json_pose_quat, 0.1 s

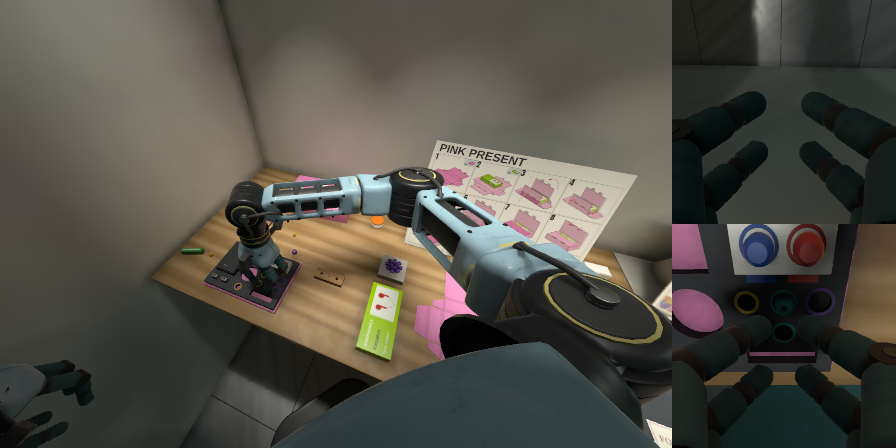R 438 -12 57, -9 11 -99, -76 -65 0, 15, tips 19 -15 131, 19 16 131, -19 15 131, -19 -15 131. L 338 331 108, 0 0 -100, -65 76 0, 20, tips 19 18 130, 19 -19 131, -19 -19 131, -19 19 131. Base. Head -29 49. Camera 122 -36 561, 58 -32 -75, -48 -88 0
{"right": {"position": [0.438, -0.012, 0.057], "rotation": [0.033, -0.905, 0.418, 0.067], "gripper": 0.015, "thumb": [0.019, -0.015, 0.131], "index": [0.019, 0.016, 0.131], "middle": [-0.019, 0.015, 0.131], "ring": [-0.019, -0.015, 0.131]}, "left": {"position": [0.338, 0.331, 0.108], "rotation": [0.002, 0.349, -0.937, -0.001], "gripper": 0.020, "thumb": [0.019, 0.018, 0.130], "index": [0.019, -0.019, 0.131], "middle": [-0.019, -0.019, 0.131], "ring": [-0.019, 0.019, 0.131]}, "base": [0.000, 0.000, 0.000], "head": [-0.500, 0.850]}

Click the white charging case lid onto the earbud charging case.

{"right": {"position": [0.435, -0.017, 0.062], "gripper": 0.030, "thumb": [0.019, -0.027, 0.131], "index": [0.019, 0.027, 0.131], "middle": [-0.019, 0.027, 0.131], "ring": [-0.019, -0.027, 0.131]}, "left": {"rotation": [0.001, 0.349, -0.937, -0.001], "gripper": 0.021, "index": [0.019, -0.020, 0.131]}}
